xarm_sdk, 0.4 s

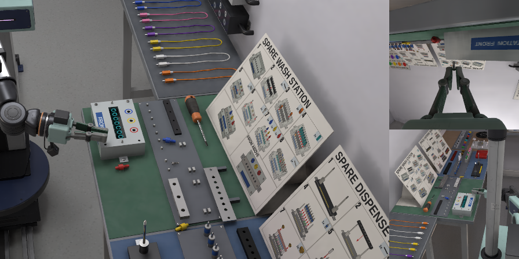R 610 359 80, 24 96 -16, -97 25 0, 8. Base. Camera 1760 216 1137, -71 25 -66, 25 96 9
arm.set_servo_cartesian([610.3, 358.8, 80.1, -179.9, 80.8, -104.2])
arm.set_gripper_position(68)
base.move(0.0, 0.0, 0.0)

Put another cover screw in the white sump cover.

arm.set_servo_cartesian([610.2, 358.3, 74.4, -180.6, 81.1, -104.9])
arm.set_gripper_position(0)
base.move(0.1, 0.0, 0.0)
